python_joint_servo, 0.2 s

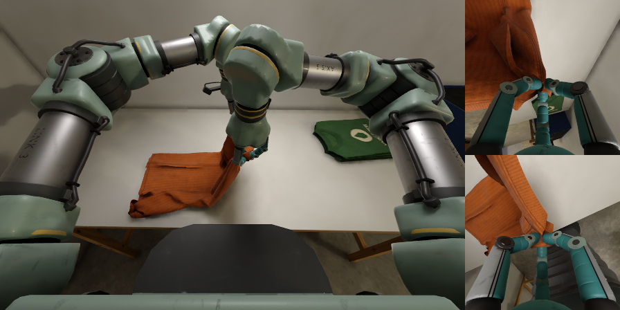R joints 99 18 -75 120 -126 128 27, 387 -34 1068, 12 0 -99, -86 -50 -11, 5, tips 0 -12 145, 8 3 142, -10 5 143. L joints 104 11 -93 72 -109 89 65, 613 -34 1064, 24 -24 -94, 87 49 9, 3, tips 0 10 144, 8 -4 143, -7 -4 143. Torso joints 356. Base. Head 0 48. Camera 106 -1 1389, 67 0 -75, 0 -100 0
right.servo_j([1.736, 0.319, -1.317, 2.092, -2.205, 2.235, 0.469])
right.gripper.move(0.005)
right.move_thumb(0.000, -0.012, 0.145)
right.move_index(0.008, 0.003, 0.142)
right.move_middle(-0.010, 0.005, 0.143)
left.servo_j([1.807, 0.185, -1.615, 1.264, -1.911, 1.559, 1.127])
left.gripper.move(0.003)
left.move_thumb(0.000, 0.010, 0.144)
left.move_index(0.008, -0.004, 0.143)
left.move_middle(-0.007, -0.004, 0.143)
torso.move(0.356)
base.move(0.000, 0.000, 0.000)
head.move(0.001, 0.836)

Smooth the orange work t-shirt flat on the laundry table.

right.servo_j([1.740, 0.273, -1.322, 2.059, -2.210, 2.231, 0.485])
right.gripper.move(0.007)
right.move_thumb(0.000, 0.006, 0.133)
right.move_index(-0.012, -0.007, 0.128)
right.move_middle(0.013, -0.007, 0.127)
left.servo_j([1.809, 0.225, -1.617, 1.293, -1.908, 1.560, 1.115])
left.gripper.move(0.010)
left.move_thumb(0.000, -0.007, 0.134)
left.move_index(-0.014, 0.007, 0.127)
left.move_middle(0.014, 0.008, 0.127)
base.move(0.000, -0.012, 0.000)
head.move(-0.001, 0.836)
